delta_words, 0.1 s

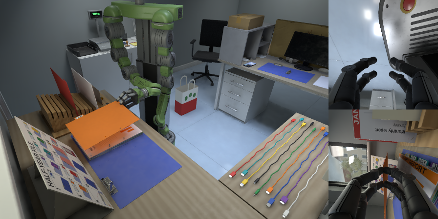R -241 591 968, -73 -3 -68, -9 99 6, 0, tips 18 -5 146, 18 6 146, -18 6 145, -18 -5 145. L 34 1172 1344, 26 94 24, -71 2 70, 29, tips 18 23 146, 18 -22 147, -18 -22 147, -18 22 147. Base. Camera 1576, 1 55 84, 100 -1 0

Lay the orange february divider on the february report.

R right 14 down 26 away 9 tipaway 1 cw 3 tipright 3t500525483i500463473m500465475r500535475 L right 0 tipaway 0 open 1t500500501i500499500m500499500r500501500
